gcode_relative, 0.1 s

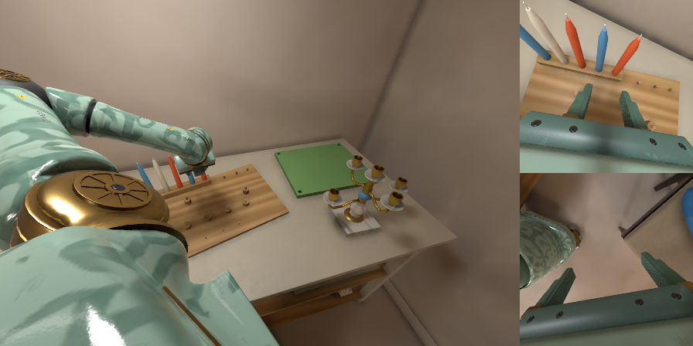R 304 -399 772, 0 0 -100, 58 -82 0, 110. L 272 598 962, 12 57 -81, 98 -21 -1, 46. Base. Head 50 41. Camera 117 65 1391, 48 58 -66, 77 -64 0

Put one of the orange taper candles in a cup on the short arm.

T2 G91 G1 X-13.5 Y12.7 Z-1.7 A1.8 B-0.4 C-0.1 S46.3
